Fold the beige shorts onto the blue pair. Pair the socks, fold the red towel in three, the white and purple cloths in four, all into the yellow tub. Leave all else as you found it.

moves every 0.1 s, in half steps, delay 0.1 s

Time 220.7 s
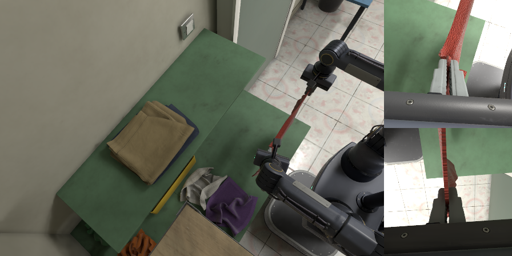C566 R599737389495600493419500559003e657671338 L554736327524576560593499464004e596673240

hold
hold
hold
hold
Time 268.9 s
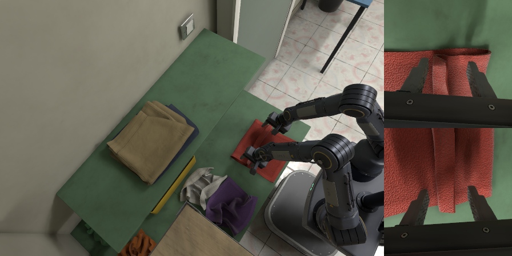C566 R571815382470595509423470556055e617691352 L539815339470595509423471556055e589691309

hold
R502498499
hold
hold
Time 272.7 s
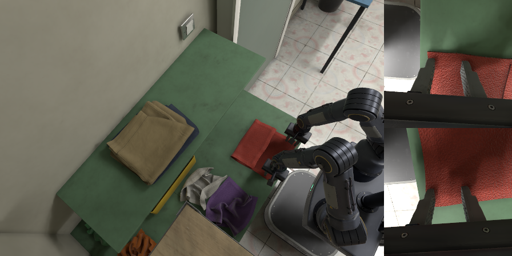C566 R599821365494599492419500559037e619689348 L567821320494599491419500559037e589689306

hold
L502504499
R501506497
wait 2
L501504497
hold
R502506499498500501494 L502504499500500500494
R500506500 L500504500
R498506501500500500490 L498504501500500500490
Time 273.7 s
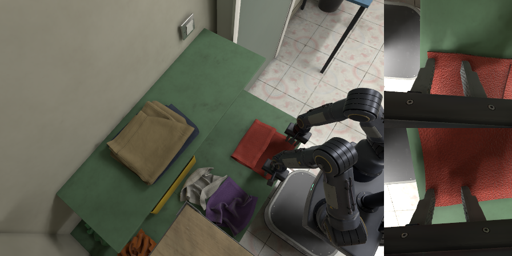C566 R599821365494599492419500559037e619689348 L567821320494599492419500559037e589689306

R498506501 L496504501
R497506503500500500490 L496504501500500500490
R495506504e491508499 L496504501
R497506503500500500497 L496504501500500500492
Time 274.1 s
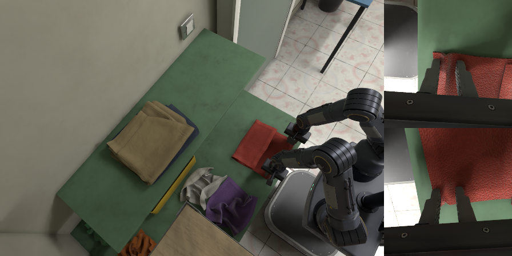C566 R599821365494599491419500559019e619689348 L566821320494599492419500559022e588689306

R495506504 L495504504
R493506504501500502494 L494504502498498501496
R494506506 L493504504
R494506506500500500496 L494504502501500502496
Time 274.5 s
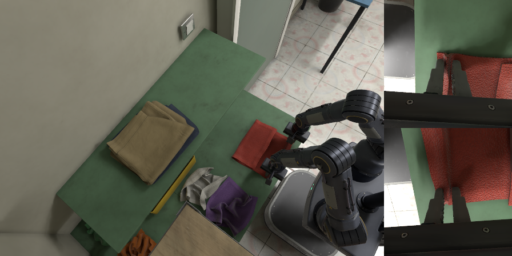C566 R598821366494599491419500559011e618690347 L565821321494599491419501559011e588689306

R493506504 L494504502
R493506504 L494504502
L494504502
hold
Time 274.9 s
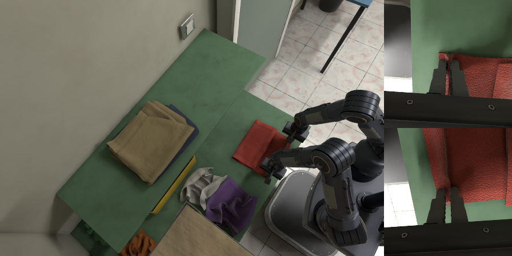C566 R597821366494599491419501559007e617690347 L564821322494599492419500559006e587690306

hold
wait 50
R499498503 L498496501
R497490503 L498488501
R497478503 L496476501
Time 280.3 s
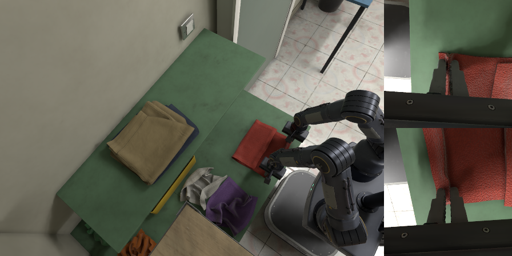C566 R597821367494599491419501559006e618690347 L564820322494599492419500559005e587689306

R497468503 L496466501500500500500
R493464504 L493464504499500498500
R490466508499500496500 L487466506497500497500
R487470511498500494500 L484470509496500495500
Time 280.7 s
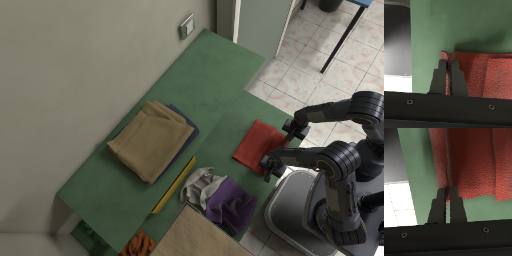C566 R595815368494599491419500559006e621687344 L563814323495599492419501559005e589686301

R483472512496500495500e494504483 L483472512496500495500
R479474513496500495500 L481474513496500495500
R480476515496500493500 L479476513494500496500
R478480516496500493500 L478482516494500494500e477508499
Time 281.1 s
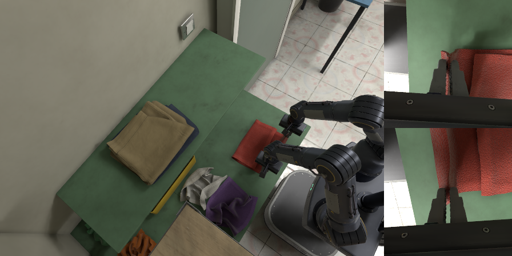C566 R591809370498599489419505559006e621687340 L559808325498599489419505559005e587684298

R476486518496500493500 L476488518496500493500
R475494519496500493500 L474492517496500493500
R475498519494500494500 L476496518494500494500
R472498518494500494500 L475498519494500494500
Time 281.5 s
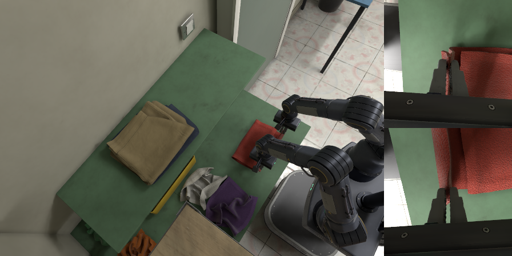C566 R586806374503599485420512558006e617690341 L553805329503599485420512558005e583687299

R475498519496500493500 L473500519496500493500
R475500519496500493500 L473500519496500493500
R475502519496500493500e471532516 L475502519496500493500
R476508518494500494500e470536516 L476508516496500493500
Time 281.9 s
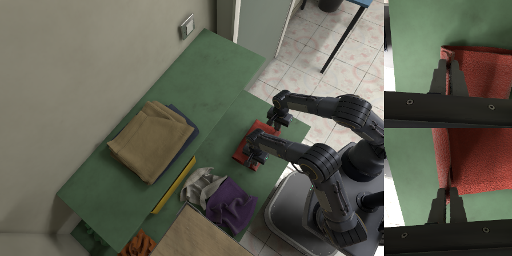C566 R580805379509598481421518558006e612695345 L547805334509598481420518558005e578692303

R476516516494500494500 L476516516496500493500
R478520516496500495500 L478520516494500494500
R480522515496500495500 L482522514496500493500
R483524512496500493500 L483524512496500493500
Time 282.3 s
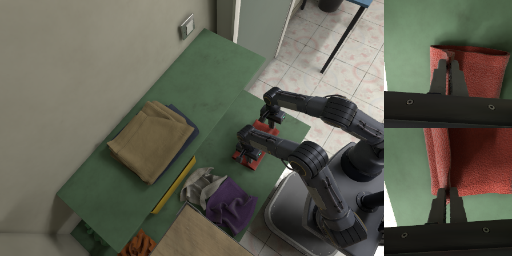C566 R574808383514596477422525557006e606703349 L542808338514596477422525557005e572699307

R486526509496500495500 L484526509496500495500
R490522508497500497500 L490522508497500497500
R495516504497500497500 L495516504497500497500
R498508501 L498508501
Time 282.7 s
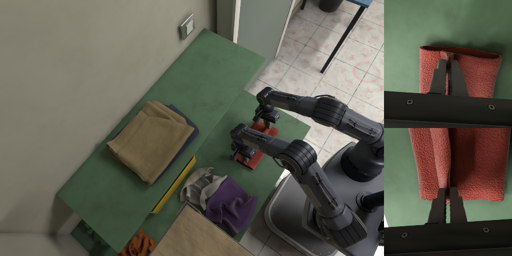C566 R571814385518595474423530556006e602710353 L538814340518595474423530556005e568706311

hold
hold
R500498500503500501505 L500498500501500502506
R499496503503500503528 L498496501503500503528
